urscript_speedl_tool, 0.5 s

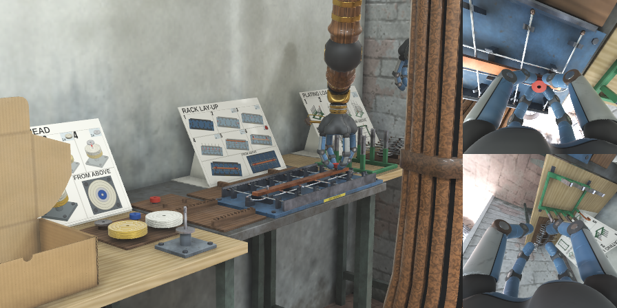R 642 225 2465, -7 95 32, -29 -32 90, 44, tips 0 -32 179, 31 0 178, 0 31 178, -31 0 178. L 365 485 2333, 0 100 1, -34 0 94, 24, tips 0 20 177, 22 1 177, 0 -23 177, -22 0 177. Base. Camera 1353, 0 19 98, 100 0 0

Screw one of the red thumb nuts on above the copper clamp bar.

speedl(in_tool([0.000, 0.000, 0.000, 0.00, 0.00, 0.00]), a=5) # right
rq_move(198) # right
set_thumb([0.000, 0.000, 0.000]) # right
set_index([0.000, 0.000, 0.000]) # right
set_middle([0.000, 0.000, 0.000]) # right
set_ring([0.000, 0.000, 0.000]) # right
speedl(in_tool([0.000, -0.004, 0.004, 0.00, 0.00, 0.00]), a=5) # left
rq_move(214) # left
set_thumb([0.000, 0.040, 0.018]) # left
set_index([0.047, -0.003, 0.021]) # left
set_middle([-0.002, -0.052, 0.026]) # left
set_ring([-0.047, 0.003, 0.022]) # left
set_base([0.000, 0.000, 0.000])
